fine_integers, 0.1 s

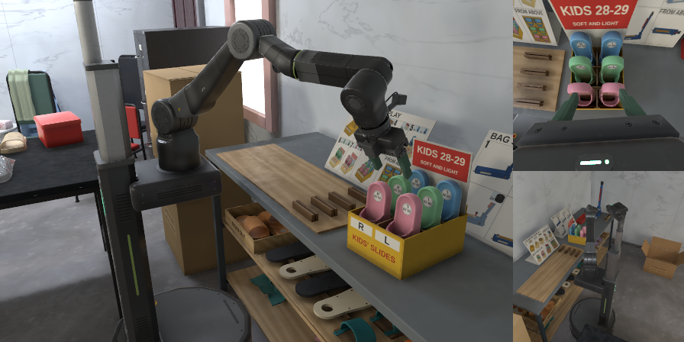R 422 -654 253, 49 8 -87, 20 -98 2, 76. Base. Camera -258 -1415 621, 37 86 -35, 91 -41 -4
42250,-65443,25255,-29953,-3056,-7964,7574,0,0,0

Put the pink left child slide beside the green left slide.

42199,-64775,27326,-30487,-3162,-6459,7574,-7,-2,-2
